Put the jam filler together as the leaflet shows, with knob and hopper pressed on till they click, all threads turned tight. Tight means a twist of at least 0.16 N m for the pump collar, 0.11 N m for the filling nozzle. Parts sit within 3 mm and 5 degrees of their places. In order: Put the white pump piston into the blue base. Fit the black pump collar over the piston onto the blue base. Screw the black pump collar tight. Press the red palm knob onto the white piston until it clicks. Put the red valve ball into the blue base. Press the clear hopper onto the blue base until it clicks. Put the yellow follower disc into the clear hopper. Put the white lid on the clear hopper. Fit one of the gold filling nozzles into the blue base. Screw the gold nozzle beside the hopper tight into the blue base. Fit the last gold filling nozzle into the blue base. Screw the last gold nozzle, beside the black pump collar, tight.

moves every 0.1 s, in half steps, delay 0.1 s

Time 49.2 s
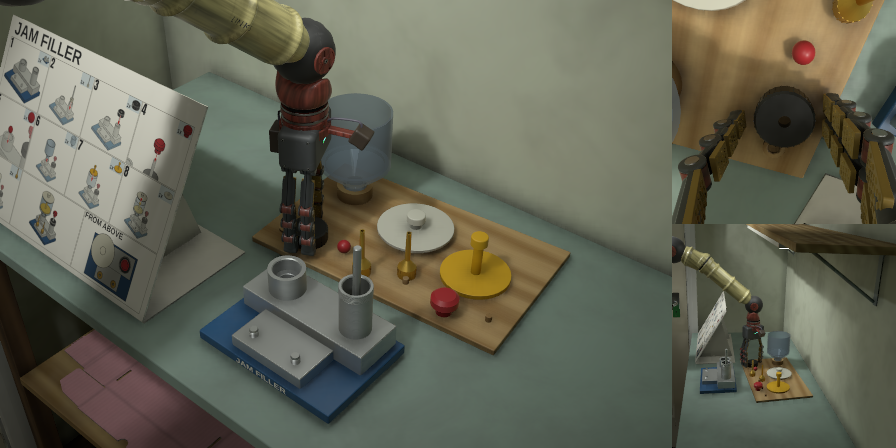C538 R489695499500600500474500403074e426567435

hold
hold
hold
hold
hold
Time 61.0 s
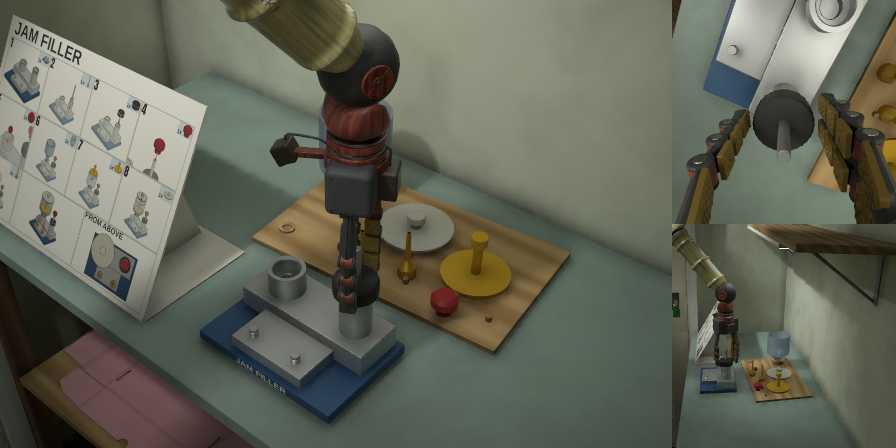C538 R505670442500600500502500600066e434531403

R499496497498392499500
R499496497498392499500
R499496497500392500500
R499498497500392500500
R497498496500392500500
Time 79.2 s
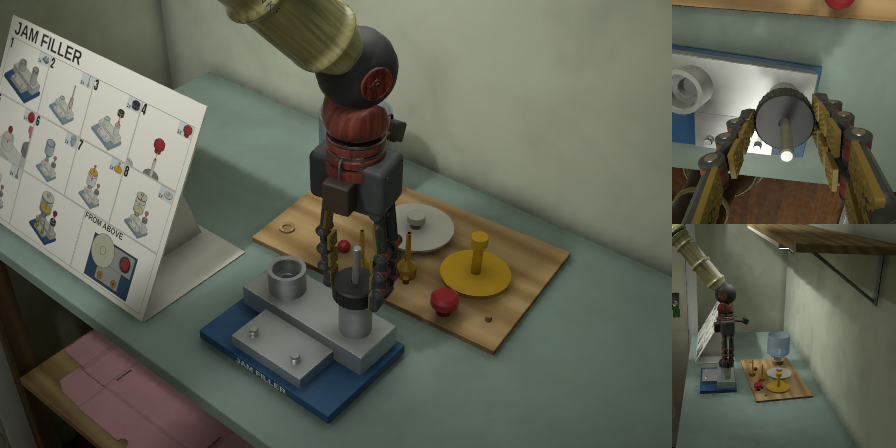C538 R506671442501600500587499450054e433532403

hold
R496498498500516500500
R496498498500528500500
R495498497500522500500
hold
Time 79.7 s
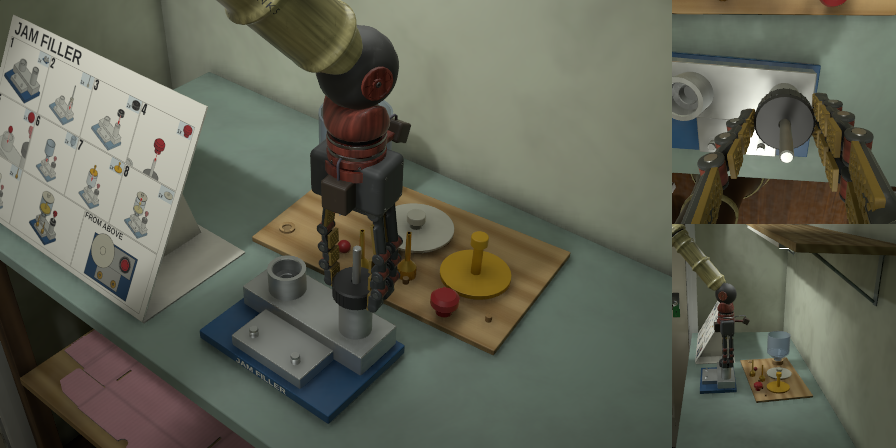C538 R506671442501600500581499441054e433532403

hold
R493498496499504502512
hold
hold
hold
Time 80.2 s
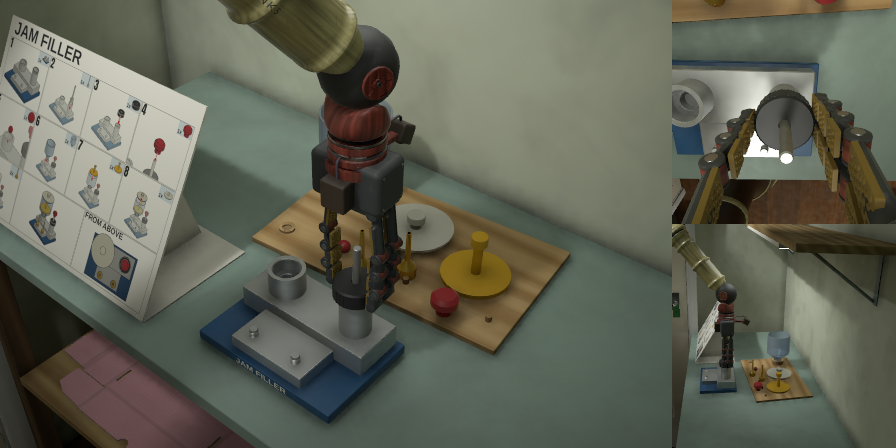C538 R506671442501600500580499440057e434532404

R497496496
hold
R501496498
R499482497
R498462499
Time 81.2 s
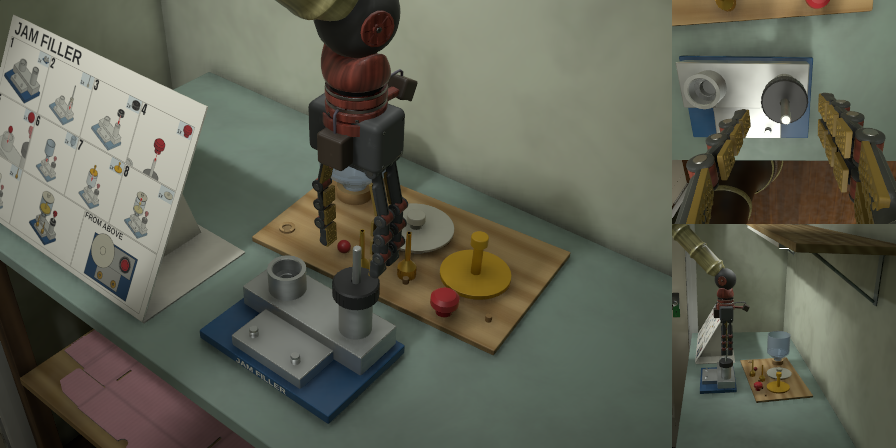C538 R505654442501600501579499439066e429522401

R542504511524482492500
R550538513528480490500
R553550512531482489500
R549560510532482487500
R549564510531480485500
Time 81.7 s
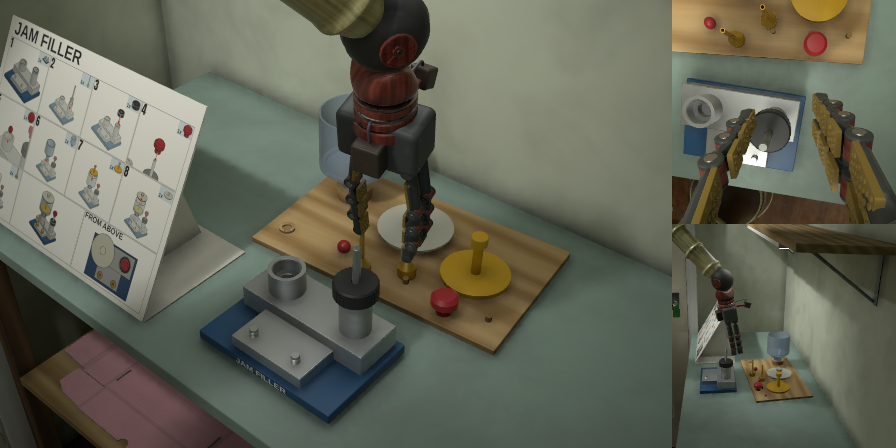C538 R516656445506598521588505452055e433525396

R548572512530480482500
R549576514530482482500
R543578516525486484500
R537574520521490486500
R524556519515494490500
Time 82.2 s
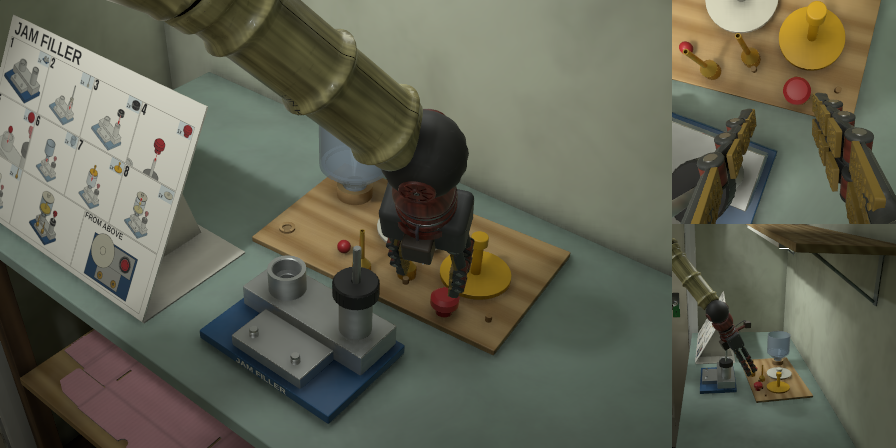C538 R530677450513587548595502470055e445551390

R509536514
R500514509502500496500
hold
hold
hold
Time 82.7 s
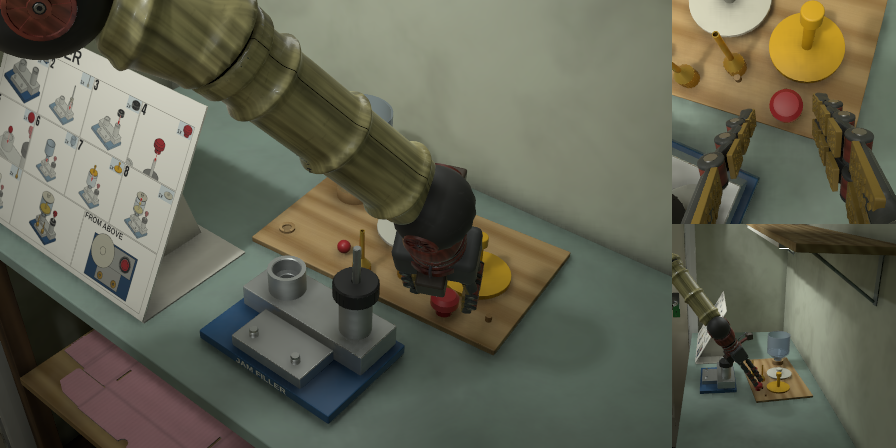C538 R533684453515584552596500472055e446557391

hold
hold
R497496501
hold
hold
hold
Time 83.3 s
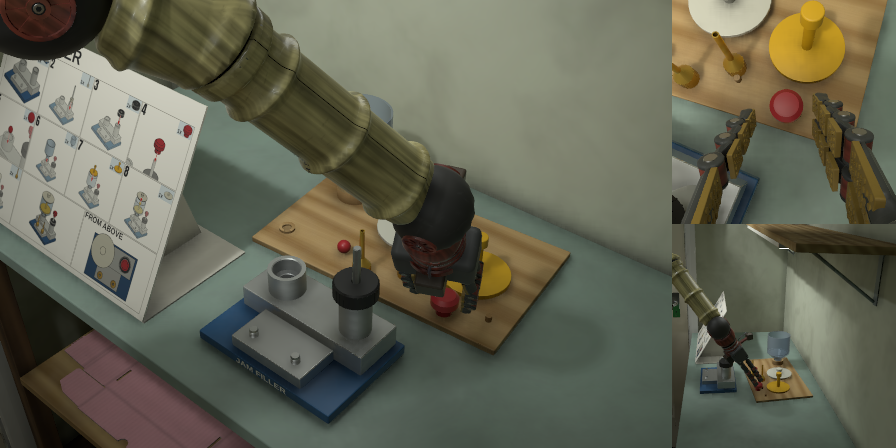C538 R533684453515584552596500472055e446557391

R500508504
R503518511
R504528518500498500500
R506530519
R503526515501500498500
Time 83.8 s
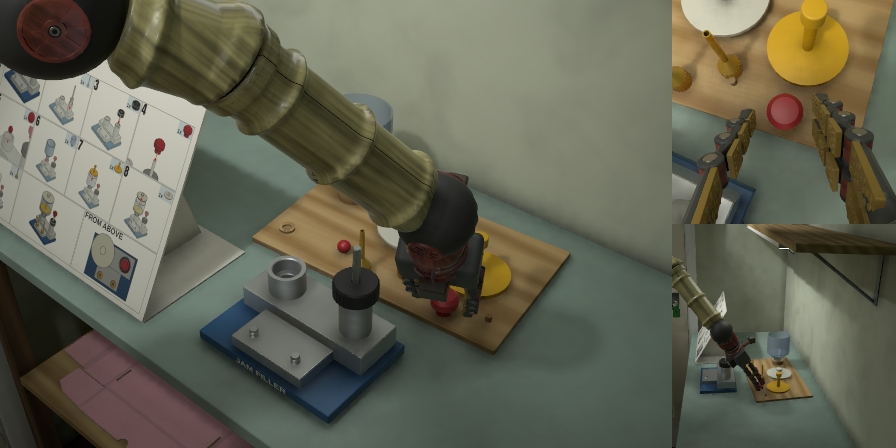C538 R535690456514584552596501473055e448564393

R501516512
hold
R497498501
hold
R496496498500500500473
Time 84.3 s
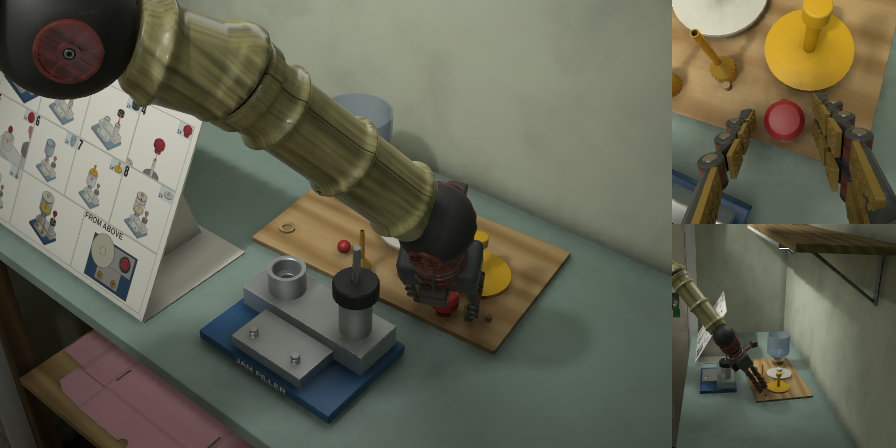C538 R535693458515584552596500472055e448566394

R498496499
R498496499
hold
hold
hold
hold
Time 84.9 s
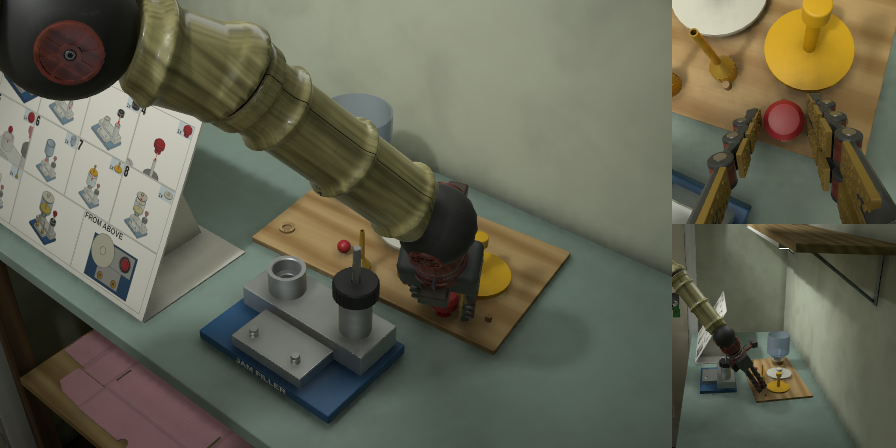C538 R535693458515584552596500472037e448566394

hold
hold
hold
R496496498500500500490
hold
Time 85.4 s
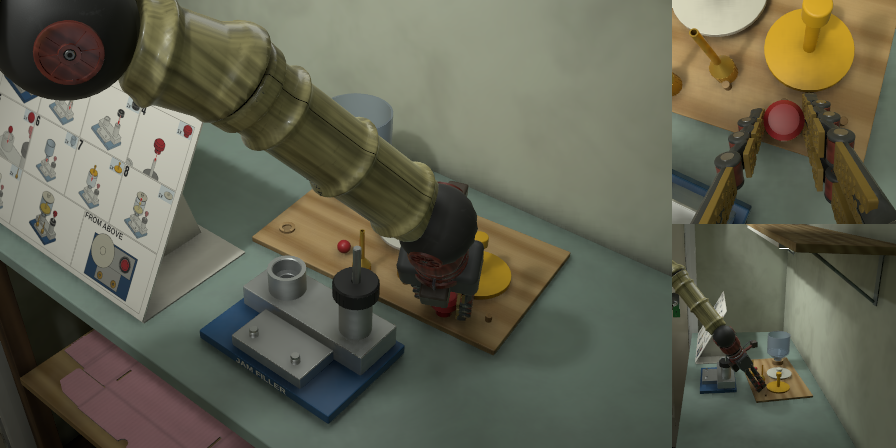C538 R535693458515584552596500472036e448566394

hold
R497496501
hold
hold
hold
R496480498
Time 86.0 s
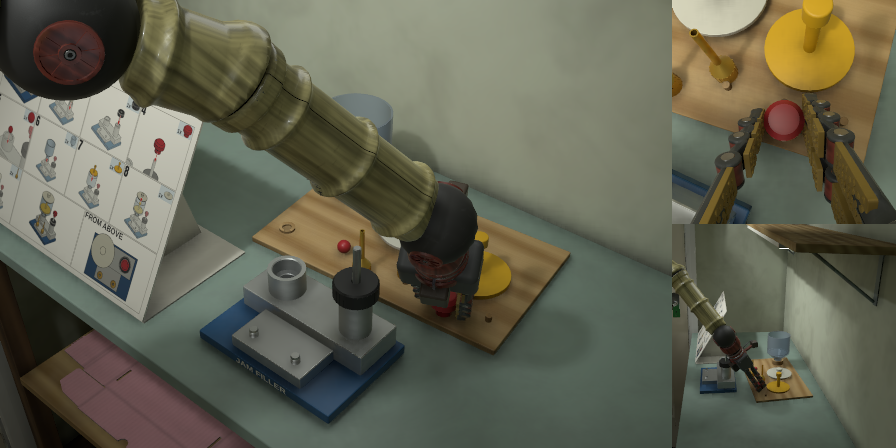C538 R535693458515584552596500472035e448567394

R496462498
R495434497500504500500e489468499
R489416494500508500500
R484400492500512500500
R474396484499516502500
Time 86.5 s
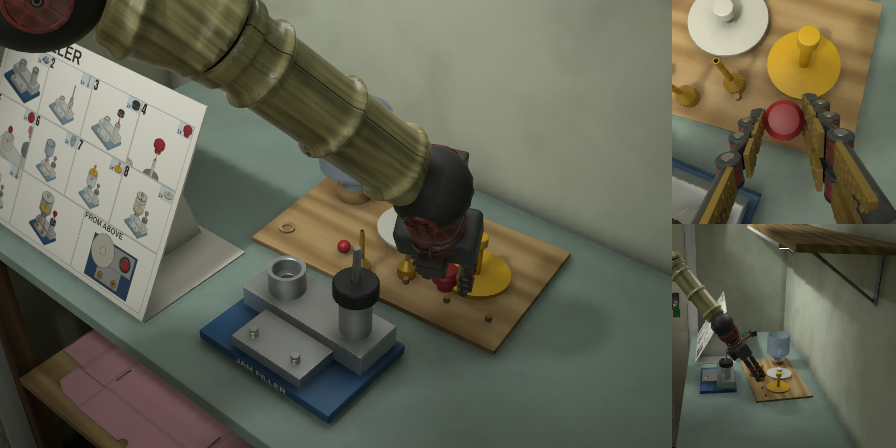C538 R534676457519584552594500467035e443551392

R461402475499520502500
R449412469499520502500
R435422461500518500500
R428430456500518500500
R424438451499520502500
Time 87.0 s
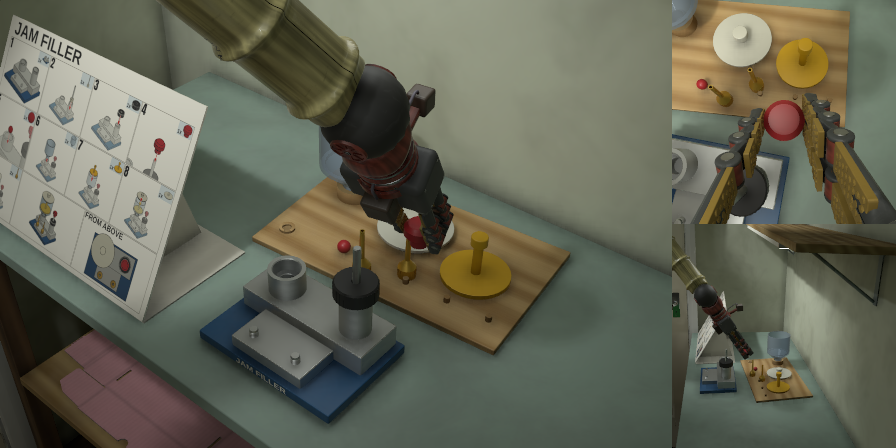C538 R520654447528583547587499450035e426525387

R422444450501520503500
R419450448501520503500
R420458446499518502500
R427482450499514502500
R437510460499510502500
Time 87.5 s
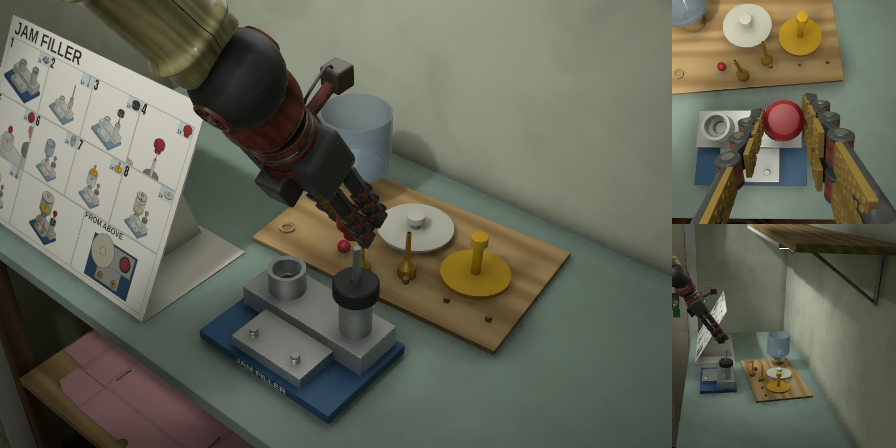C538 R500642434536583542577500436035e406509379

R463528476499506502500
R489528492
R499518497
hold
hold
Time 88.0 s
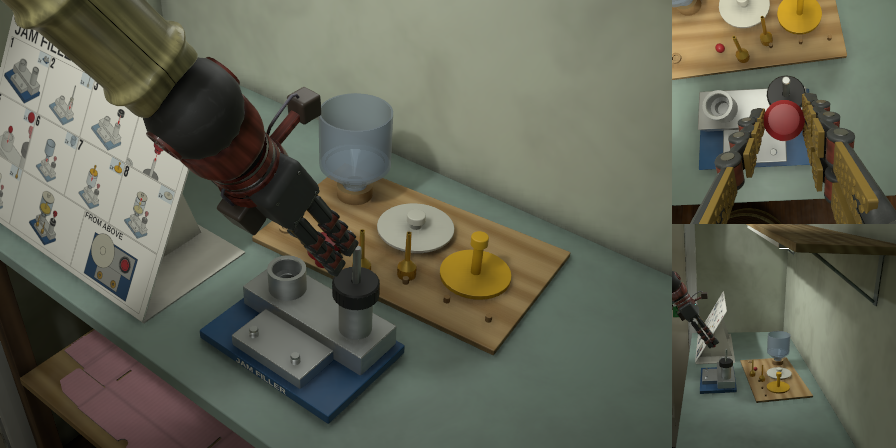C538 R496648431536584541575500434035e405511378

hold
hold
hold
R500496500
hold
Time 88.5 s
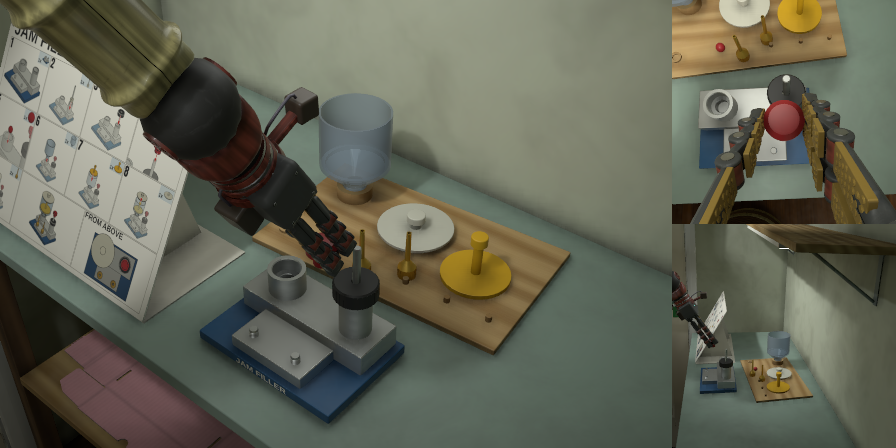C538 R496648431536584541575500434035e404511378

hold
hold
R509496509e515508510
R524498524e526514518
R539500538499500502500e541516529
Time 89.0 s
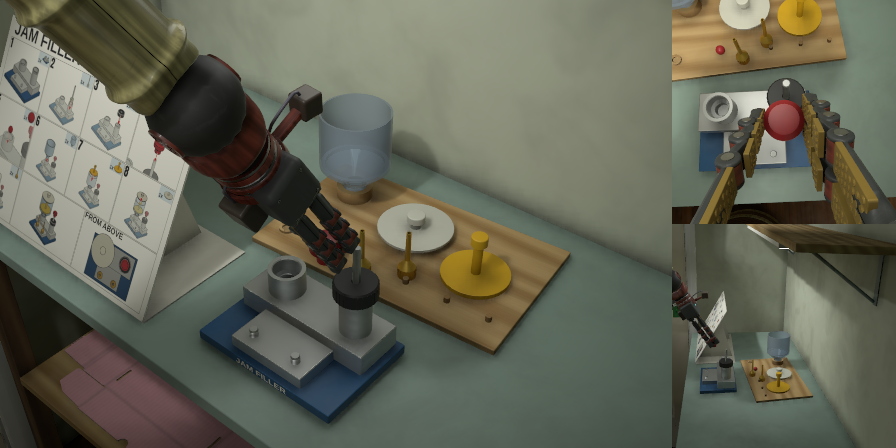C538 R498648433536584541575500434035e406512380

R546502547
R534508534
R513518514
R499510502
R495506497
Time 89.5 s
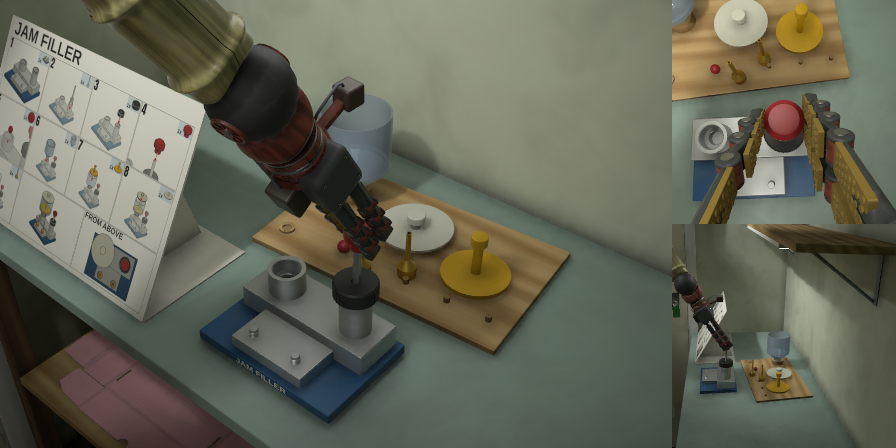C538 R506651441536584541575500434035e413516384

R495512497
R496516498
R495522497
R495526497
R493526496
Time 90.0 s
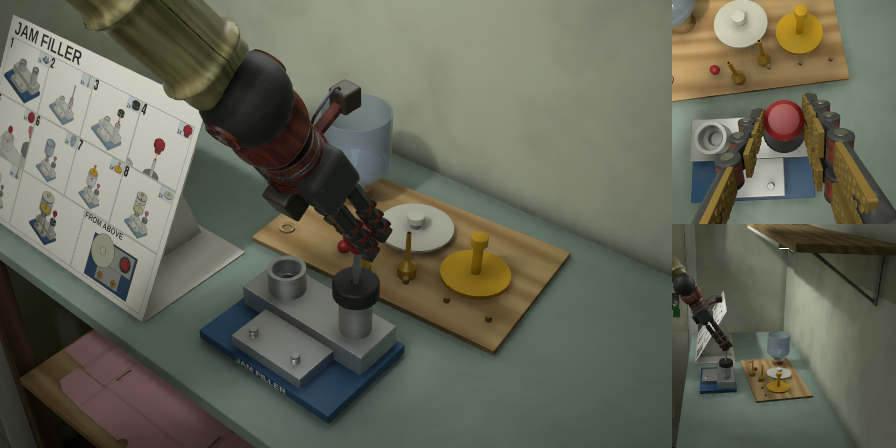C538 R506652441536584541575500434035e414518385

R493526496
hold
hold
R493518496
R493508496
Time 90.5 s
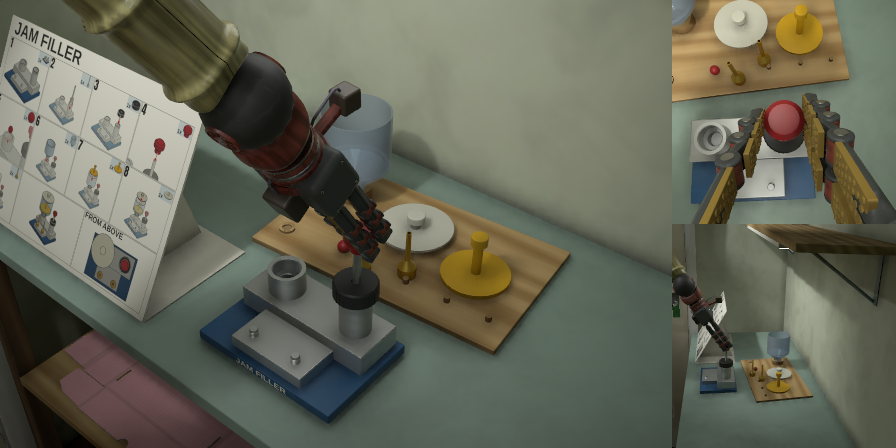C538 R506652441536584541575500434035e414518385

R493500496
R493492496
hold
R496490495
hold
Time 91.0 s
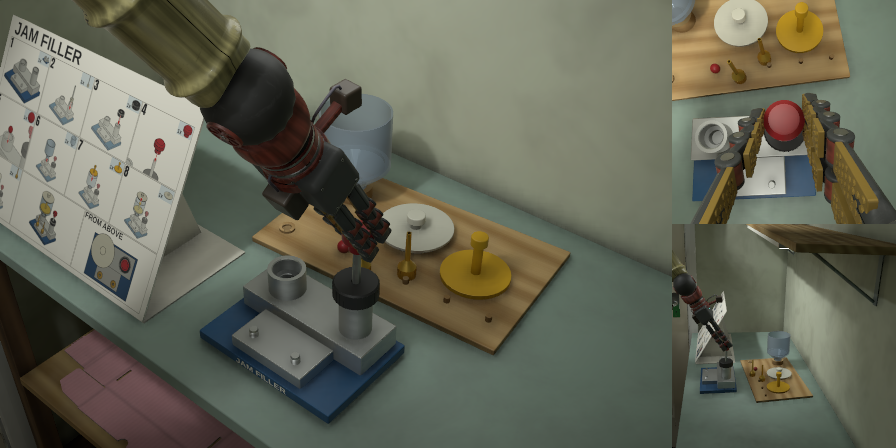C538 R505651441536584541575500434035e413516384

hold
R498500499
R497502501
R498504499
R496504498
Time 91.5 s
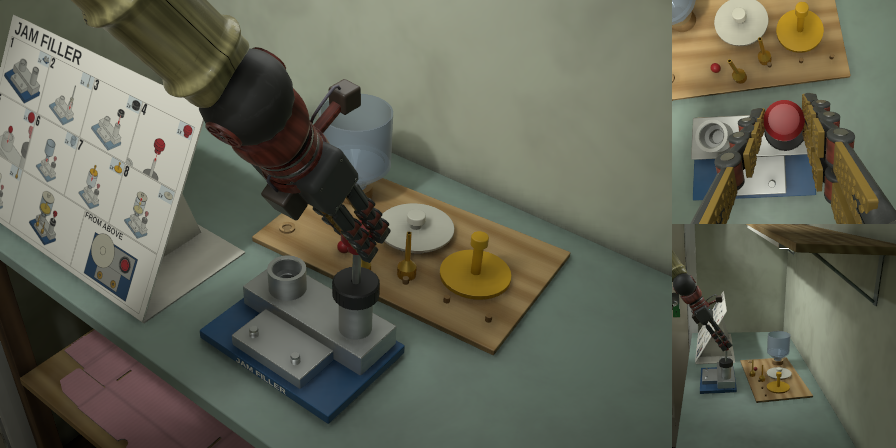C538 R505652441536584541575500434035e413517384

R496506498
R496508498
R497510496
R497510496
R496506498
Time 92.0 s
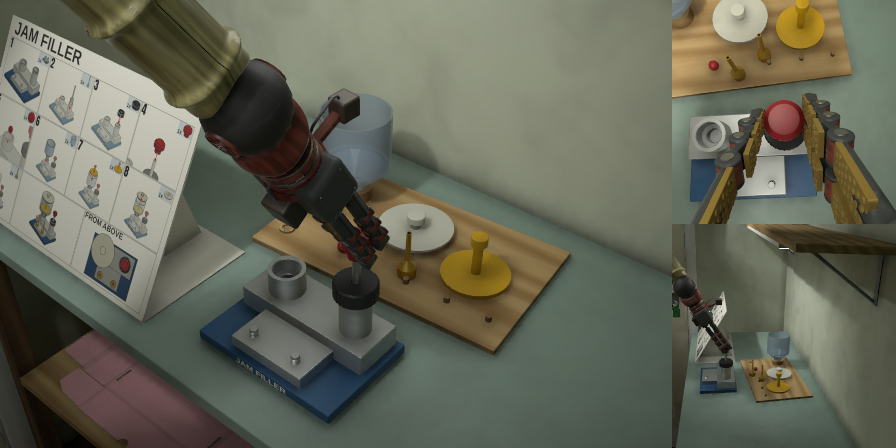C538 R505655441536584541575500434035e413519385

R496502498
R496502498
hold
hold
R496514498
R496526498
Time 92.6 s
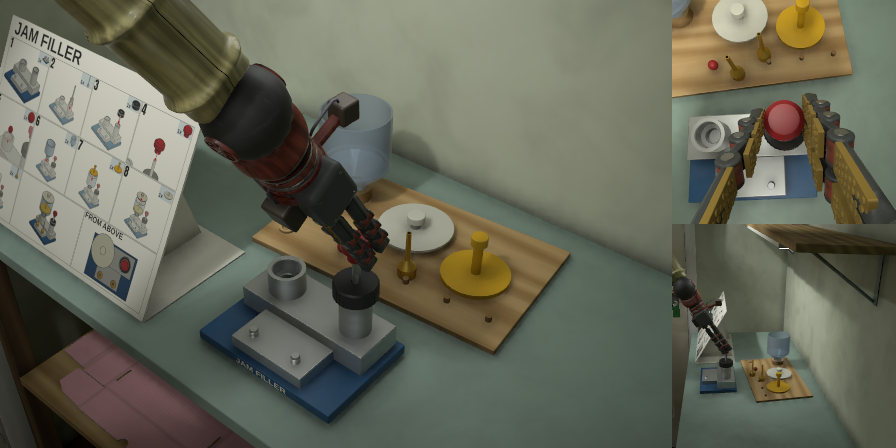C538 R505655441536584541575500434035e414519385

R495532497
R495538497
hold
hold
R495524497
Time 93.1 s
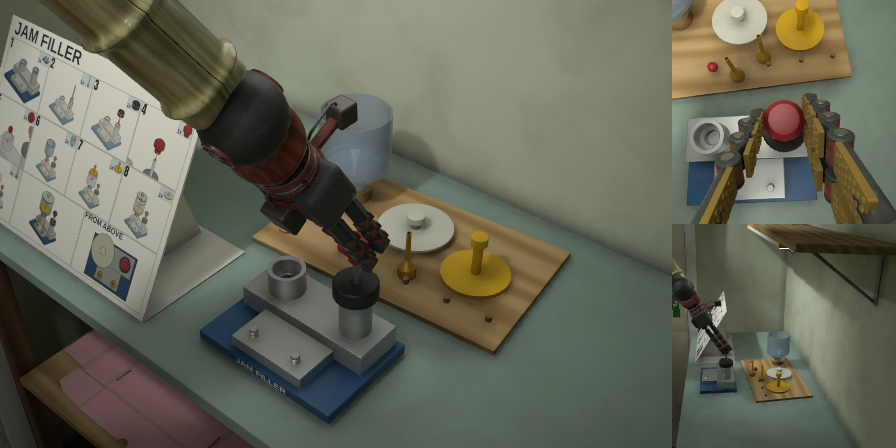C538 R505655441537583542575500434035e414521385

R495514497
R495506497
R495500497
hold
hold
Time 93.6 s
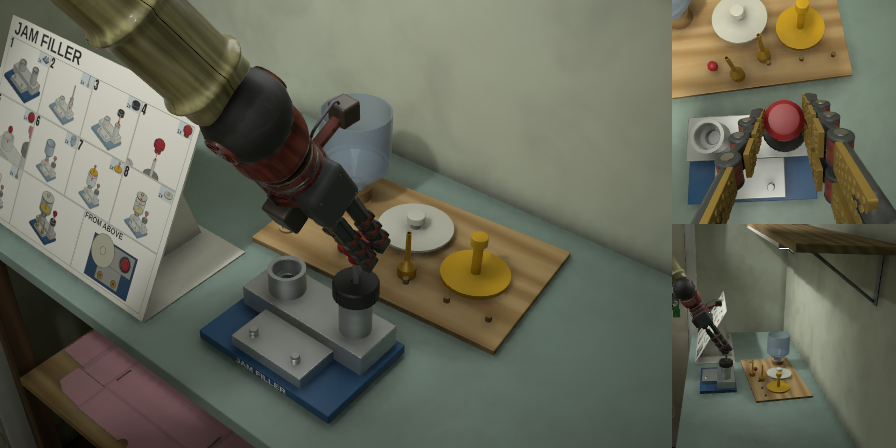C538 R505655441536584541575500434035e414520385

R495496497
R495492497
hold
hold
R496496495
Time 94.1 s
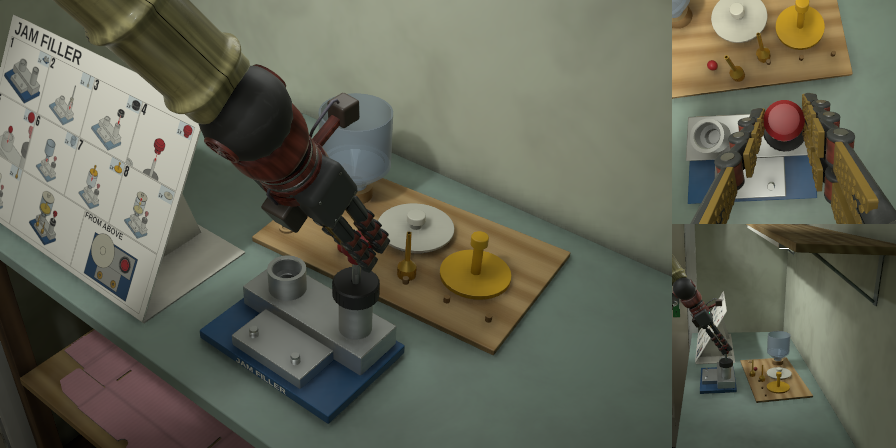C538 R505655441536584541575500434035e413519385

R496500495500500500519
hold
hold
R498500499
hold
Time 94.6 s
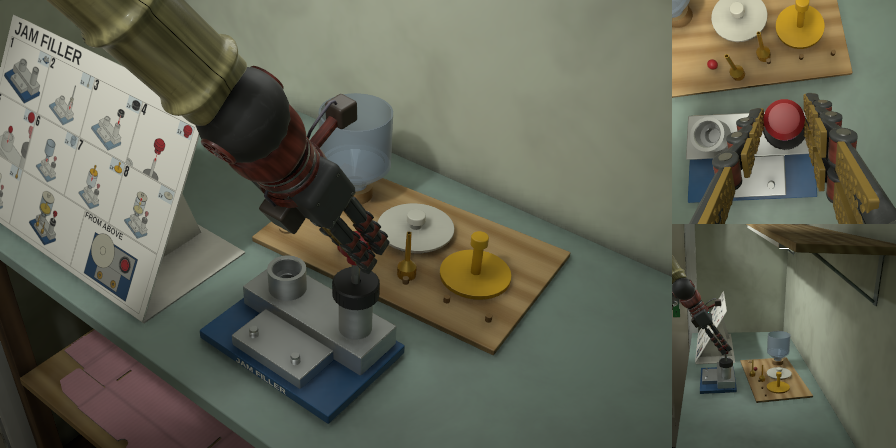C538 R505655440536584541575500434041e413520384

hold
R497494496
R493482492
R489466492500498500481
R484446505496494503500
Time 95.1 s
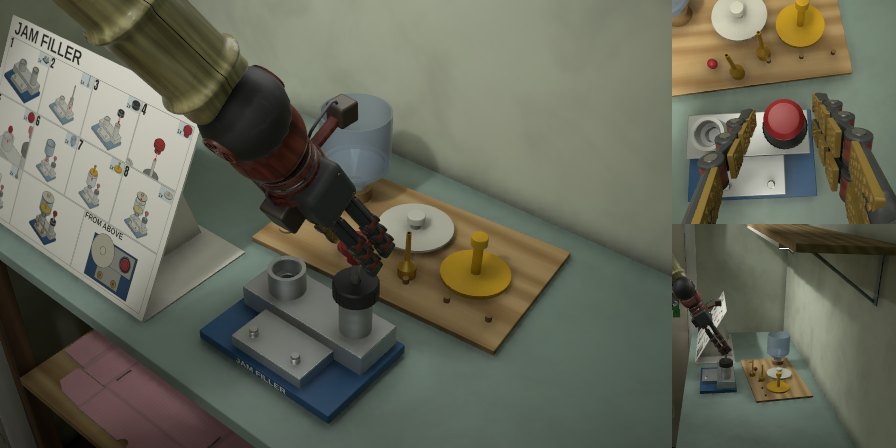C538 R504654440536584541575500434055e412517384

R482438525495486506500
R490456558488476510500
R497486582485470512500
R502516596483468511500
R501536593482468509500
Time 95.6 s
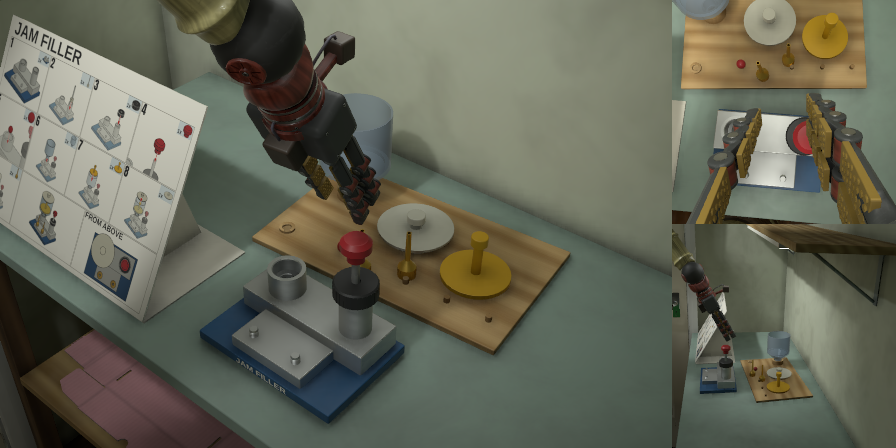C538 R502644454522590538586500449036e420510395

R496546588483468507500
R496552584483470507500
R497560580484470505500
R498566576485470503500
R500574568485470503500
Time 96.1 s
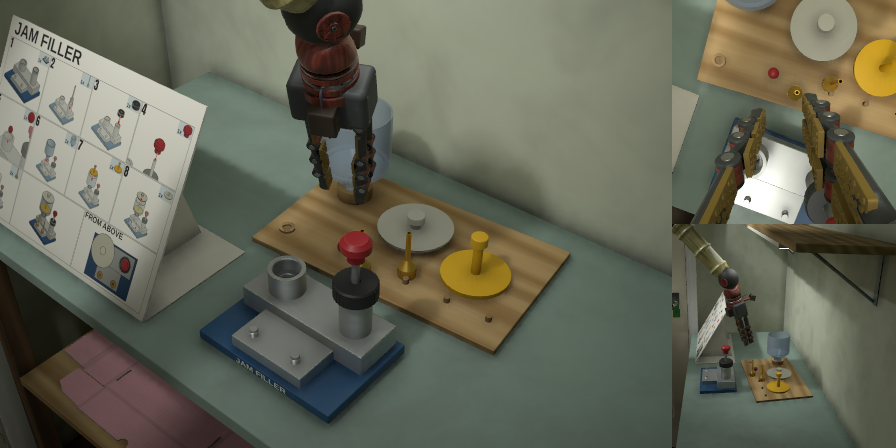C538 R502660478506596526597500476036e429530414

R500582556486472501500
R500586534488478501500
R500580513491484500500
R500560500496490498500
R497536496
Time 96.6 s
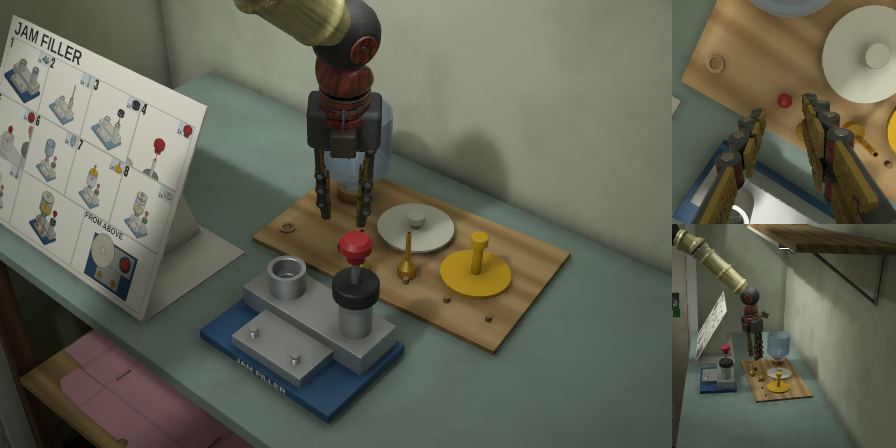C538 R502683489500599513600501497036e434553425

R497512496
R499502497
hold
hold
R499496497
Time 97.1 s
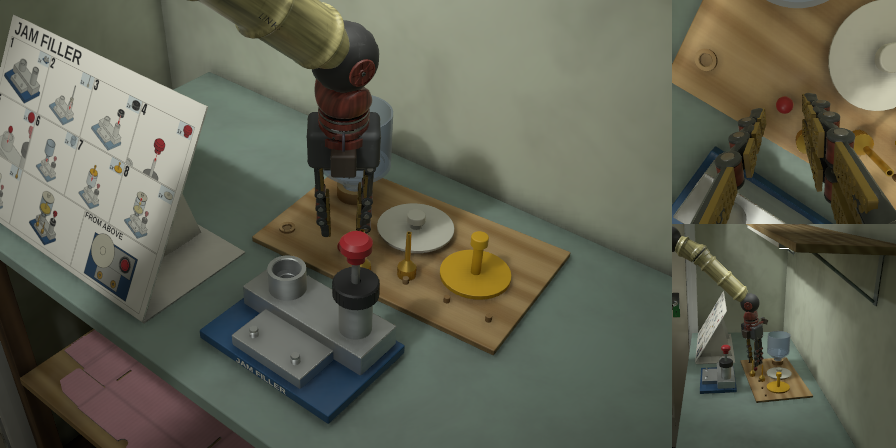C538 R502686489500599514600500498036e434555425

hold
R498494495
hold
hold
hold
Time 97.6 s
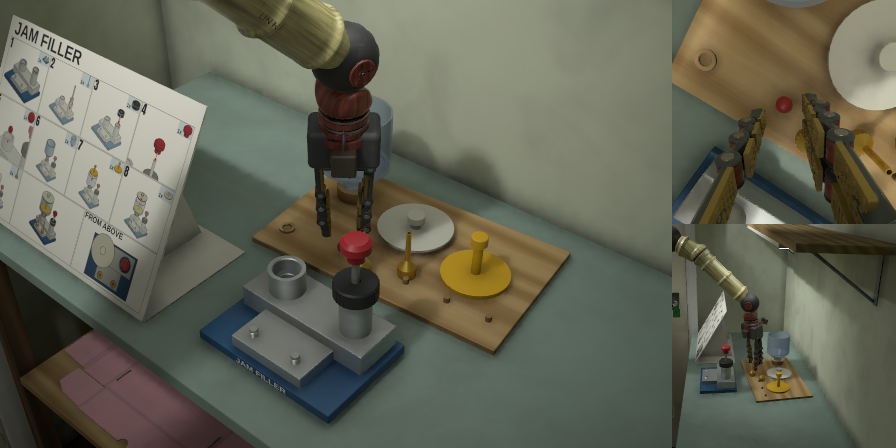C538 R502686488501599514600500498036e434554425

R499508497
R498518499
R498528499
R499528502
R499524502
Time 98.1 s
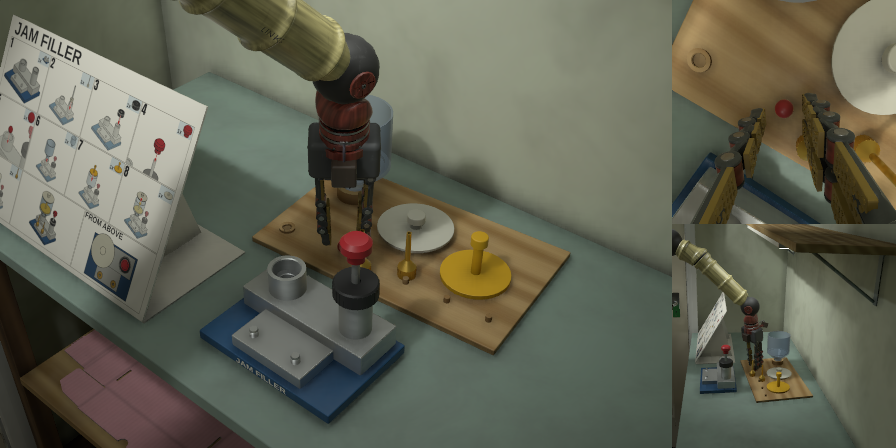C538 R502691489500599514600500498036e435558425

R499516502
R500506500
hold
hold
R498496495500500500480
hold
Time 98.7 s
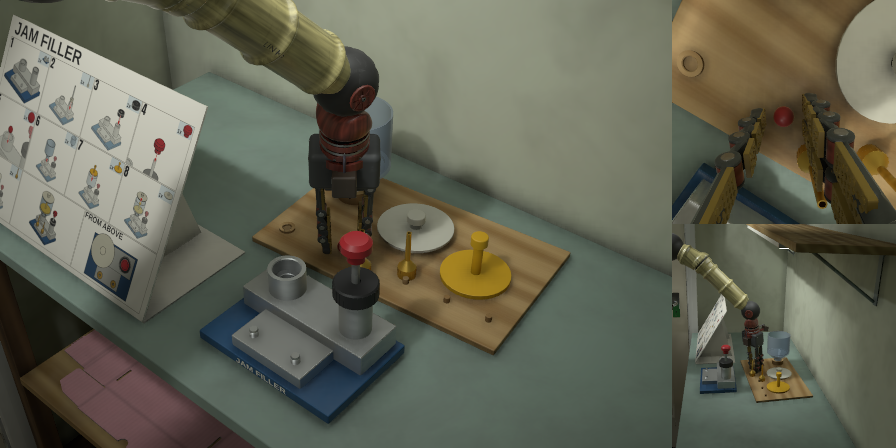C538 R502695490500599514600500498036e435562426

hold
hold
hold
hold
hold
